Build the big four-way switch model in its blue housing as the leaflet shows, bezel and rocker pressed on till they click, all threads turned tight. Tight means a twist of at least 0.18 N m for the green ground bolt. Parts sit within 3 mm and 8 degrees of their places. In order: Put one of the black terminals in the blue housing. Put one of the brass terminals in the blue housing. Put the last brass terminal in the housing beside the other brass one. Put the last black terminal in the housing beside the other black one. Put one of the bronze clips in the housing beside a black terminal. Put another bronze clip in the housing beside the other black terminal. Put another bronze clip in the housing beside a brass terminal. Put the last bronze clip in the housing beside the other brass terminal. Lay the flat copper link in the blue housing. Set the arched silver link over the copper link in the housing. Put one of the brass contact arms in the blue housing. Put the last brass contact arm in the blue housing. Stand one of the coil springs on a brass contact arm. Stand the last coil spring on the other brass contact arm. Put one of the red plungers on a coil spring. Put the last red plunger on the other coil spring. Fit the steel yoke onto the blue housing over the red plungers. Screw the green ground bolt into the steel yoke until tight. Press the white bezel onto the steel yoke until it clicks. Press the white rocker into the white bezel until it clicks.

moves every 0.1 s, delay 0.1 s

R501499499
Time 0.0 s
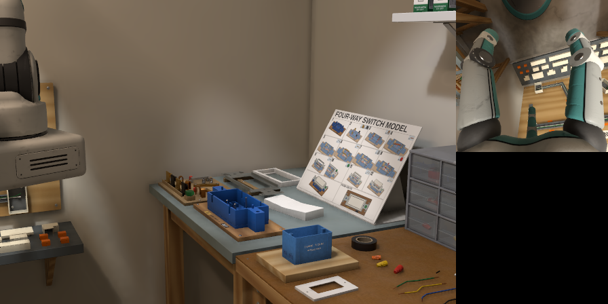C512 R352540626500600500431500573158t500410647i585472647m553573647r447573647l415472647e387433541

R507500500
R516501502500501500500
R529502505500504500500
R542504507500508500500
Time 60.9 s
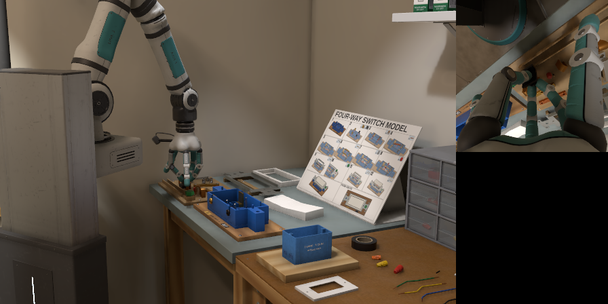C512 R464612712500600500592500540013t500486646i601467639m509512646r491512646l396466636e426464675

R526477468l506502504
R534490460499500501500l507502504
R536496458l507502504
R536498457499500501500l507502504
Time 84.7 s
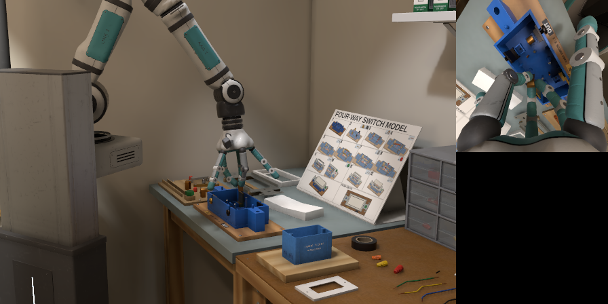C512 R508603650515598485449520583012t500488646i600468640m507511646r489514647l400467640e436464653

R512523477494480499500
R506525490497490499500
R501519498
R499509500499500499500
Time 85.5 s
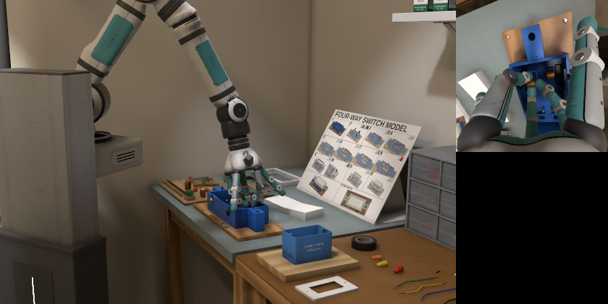C512 R512614642519596482430526567012t500488646i600468640m507511646r490514647l400467640e445468651

R501499497506497504500
R502500497508495504500
R501503498
R500505499502499501500
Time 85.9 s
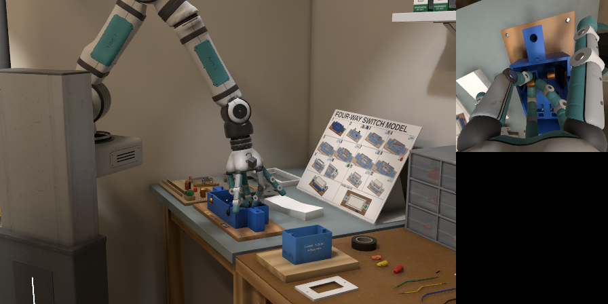C512 R513614641516598490427519565012t500488646i600468640m507511646r490513646l400467640e446469649

R499505500
R499503500
R498501501
hold
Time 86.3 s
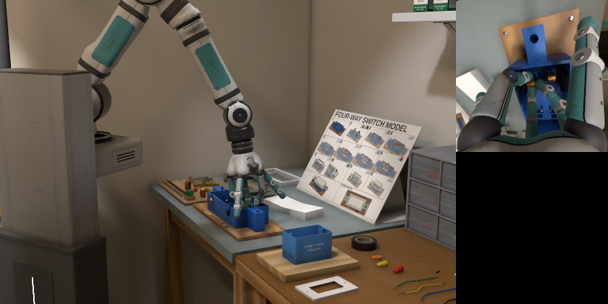C512 R513616641515598492426517565012t500488646i600468640m507511646r490513646l400467640e448470648

R497500500
R498500500
R500501500501500502500
R502502499502500504500
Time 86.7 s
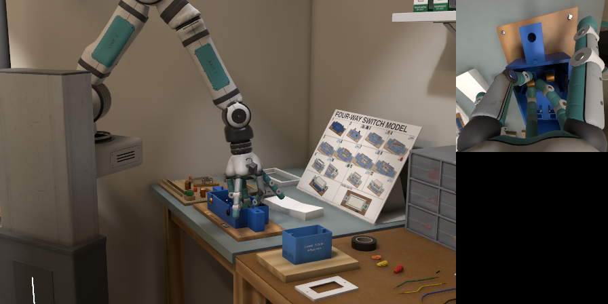C512 R512617641515598492426517565012t500488646i600468640m507511646r490513646l400467640e448470649

R502503498503500506500
R502503498504500506500
R501501499503500504500
hold
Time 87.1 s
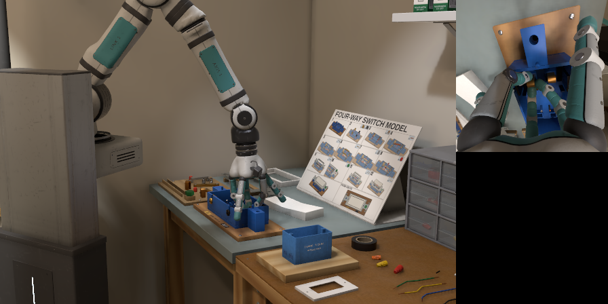C512 R513618641508600496425509565012t500488646i600468640m507511646r490513646l400467640e451472647

hold
hold
hold
Rt499503499m498500499r506494496
R499500500t500501500m499500500r501499499
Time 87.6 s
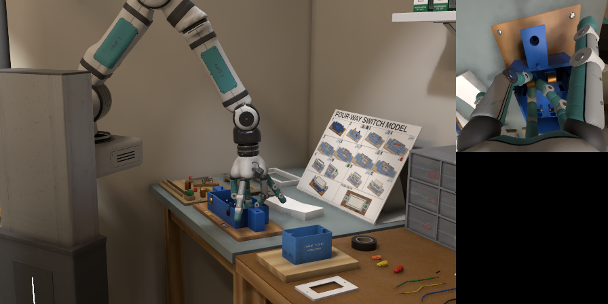C512 R513618641506600497425507566012t500488646i600468640m507511646r490513646l400467640e451472647

Rt500499500m500501500r500501500
Rm500501500
Rt500498500m501501500r500500499
Rt500498500m501501500r500500499
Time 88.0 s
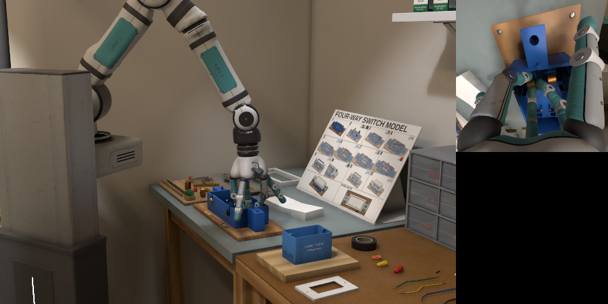C512 R513618641506600497425507566014t500487646i600468640m508512646r489515647l400467640e451472647

Rt500496500m501502500r499501499
R500498500
R500490500t500495501
R499480502
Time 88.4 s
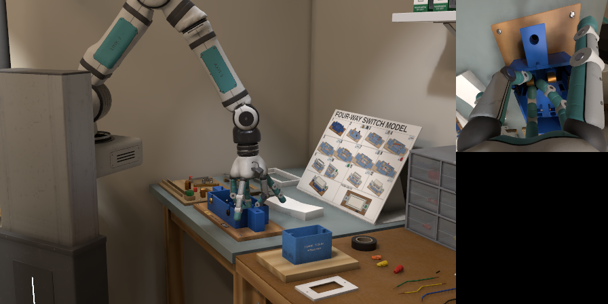C512 R513618641506600497425507566018t500485645i600468640m509513646r488516646l400467640e451472647

R491476514i504499497m501501500r500499501l496499497
R482478529i507498495r501499500l493498494
R476486541m501501500l490497492
R474495546500502500500i507497494m501501500r501499500l491497493
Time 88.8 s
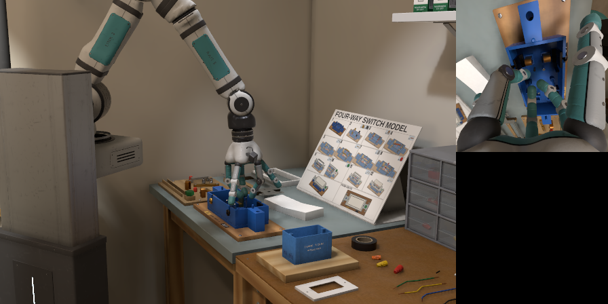C512 R507608652507600496425507566020t500482646i605466636m510514646r489516646l395466636e440466652

R476499543500514501500i506498495l493498494
R478500539500526502500i506498495
R480500535499533502500i504499496l498499498
R482499533499535502500l496499497
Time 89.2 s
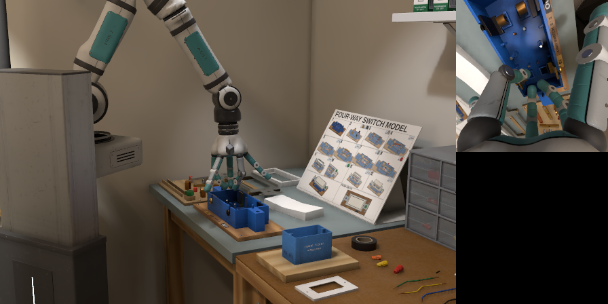C512 R498608668504600494444507583020t500482646i611464631m510515646r489515647l390464632e437464657

R482499532498536501500i503499497
R482500532498537501500l498500498
R482500533497538500500i504499496
R482500533496538500500i503499497
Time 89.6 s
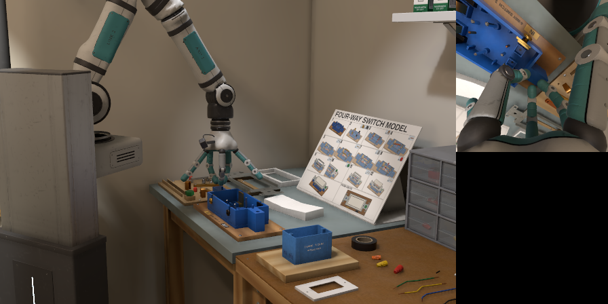C512 R489608684498599489503511599020t500482646i611464631m510515646r489515647l387464629e435465666

R481500534496539499500
R480500535496540499500
R478499539495541498500
R476499542494540498500
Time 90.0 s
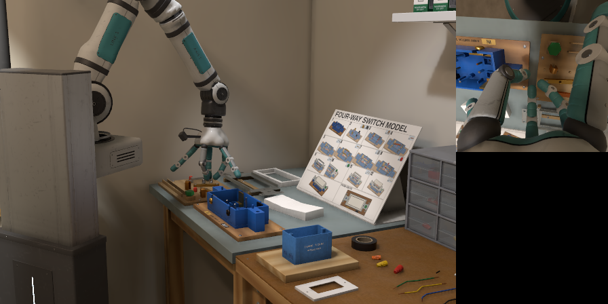C512 R482608697493599485552517584020t500482646i611464631m510515646r489515647l387464629e435466671

R474500545496527499500
R474500546499511500500
R473500546
R474501545
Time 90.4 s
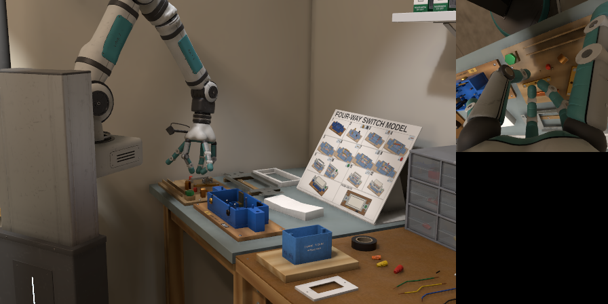C512 R471608717489598482576520562020t500482646i611464631m510515646r489515647l387464629e433468681

R482508531
R492516514
R499513503
R501505499
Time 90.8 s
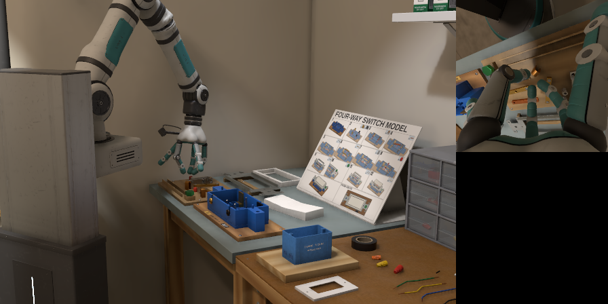C512 R464613729489598482576520562020t500482646i611464631m510515646r489515647l387464629e432472689

hold
hold
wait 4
R501499499
hold
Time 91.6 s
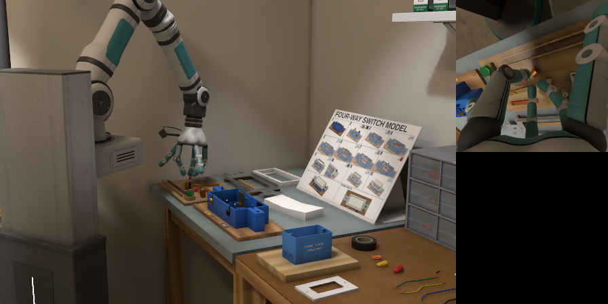C512 R464614729489598482576520562020t500482646i611464631m510515646r489515647l387464629e432472690

hold
hold
R499506498t500497500m502502500r499502500
R499512498
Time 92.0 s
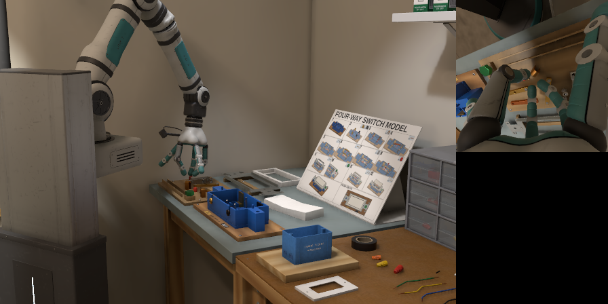C512 R464614729489598482576520562021t500482646i611464631m511515646r489515647l387464629e433473690

R500514499
R500514499r499501500
R500512499
R500509499
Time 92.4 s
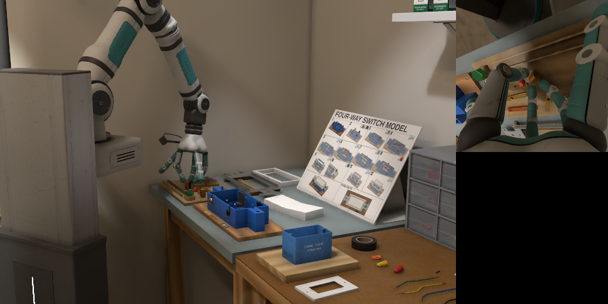C512 R464620729489598482576520562025t500479646i611464631m512517646r488517647l387464629e435475693

R500504499
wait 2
Rt500501500i501499499m499499500r501499500
Rt500504500m497496500r503496500
hold
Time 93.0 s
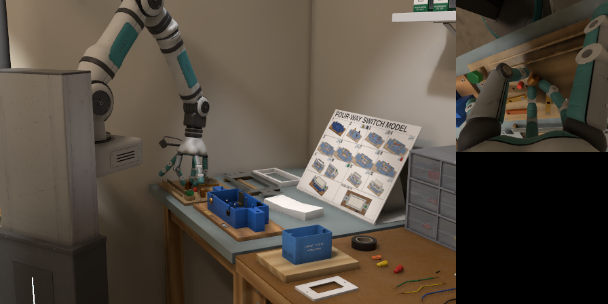C512 R464622729489598482576520562025t500480646i611464630m512517646r488517647l387464629e436476694

Rt500504500i501500499m497496500r503496500
Rt500504500m497496500r503496500
Rt500504500m497496500r503496500
Rt500499500m500499500r503496500
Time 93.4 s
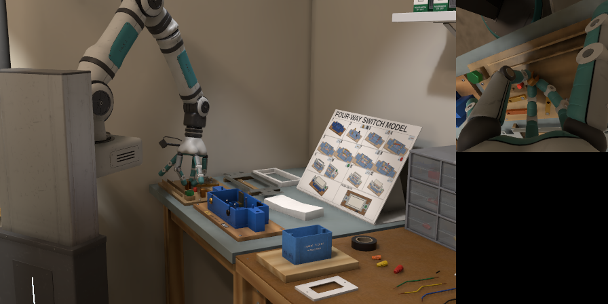C512 R464622729489598482576520562016t500484646i612464630m509513647r491513647l387464629e436476694

Rt500501499m499498499r501499499
Rt500505497i501500499m497496497r502497497l502500502
Rt500509496i497501502m495494496r503496496l506501505
Rt500507497i495502504m496495497r502497498
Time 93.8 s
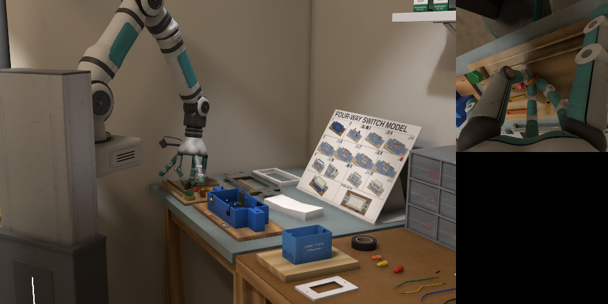C512 R464622729489598482576520562013t500484647i611464631m509512647r492511647l387464629e436476694

Ri494502505l506502505
R500498499i497501503m496494497l506502505
R500491499i499500501r503498498l506502505
R500481498500501500500i499500500m496493496l506502505
